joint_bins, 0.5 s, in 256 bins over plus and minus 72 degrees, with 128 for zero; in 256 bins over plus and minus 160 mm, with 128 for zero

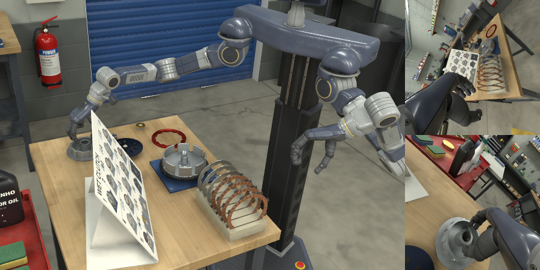R joints 65 65 -68 68 51 -62 13, 585 -487 62, 0 0 -100, 96 -28 0, 45, tips 15 17 125, 24 77 126, 6 77 125, -10 40 66, -21 39 60. L joints 70 71 -42 93 104 -103 -67, 439 321 272, 37 -4 -93, -10 99 -8, 40, tips 15 -19 124, 21 -74 126, 4 -75 125, -12 -75 122, -28 -77 109. Torso joints 630. Base. Camera 1387 705 950, -67 -53 -53, -65 76 5

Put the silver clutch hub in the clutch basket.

128 122 127 125 125 134 126 96 128 131 128 128 125 128 128 125 128 128 128 128 129 128 128 128 128 128 128 128 128 128 107 128 128 128 128 128 128 128 128 128 128 128 128 128 128 128 128 128 128 128
